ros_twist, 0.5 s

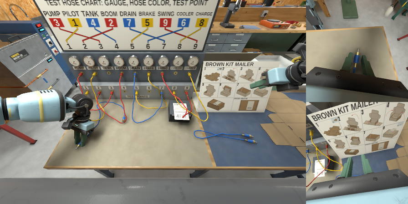R 504 -439 262, 57 0 -82, 0 -100 0, 27. L 366 362 16, -54 20 -82, 34 94 1, 27. Base. Head 0 47. Camera 142 0 550, 68 0 -73, 0 -100 0

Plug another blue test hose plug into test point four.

right_twist: {linear: {x: 0.000, y: 0.000, z: 0.000}, angular: {x: 0.00, y: 0.00, z: 0.00}}
right_gripper: {position: 0.027}
left_twist: {linear: {x: -0.001, y: -0.001, z: -0.001}, angular: {x: 0.00, y: 0.00, z: 0.00}}
left_gripper: {position: 0.000}
cmd_vel: {linear: {x: 0.000, y: 0.000}, angular: {z: 0.000}}
head: {pan: 0.00, tilt: 0.00}
